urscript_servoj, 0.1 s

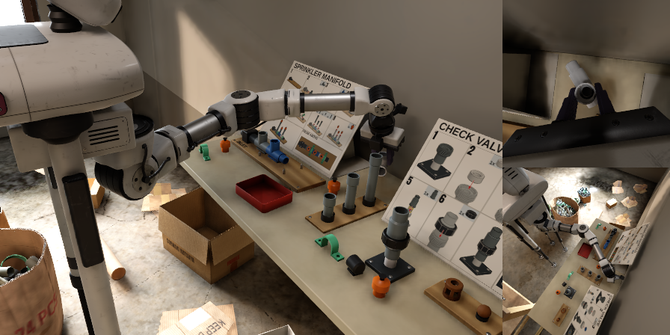R joints -22 97 88 60 106 82 -59, 973 -67 94, 39 14 -91, 33 -94 0, 32. Torso joints 519. Base. Camera 38 -832 664, 47 75 -47, 85 -52 1
servoj([-0.3761, 1.6902, 1.5406, 1.0459, 1.8430, 1.4355, -1.0236])
rq_move(181)
set_torso([0.519])
set_base([0.000, 0.000, 0.0000])

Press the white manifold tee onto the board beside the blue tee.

servoj([-0.4773, 1.7079, 1.4991, 1.1790, 1.7994, 1.4229, -0.8938])
rq_move(255)
set_base([0.000, 0.000, 0.0004])
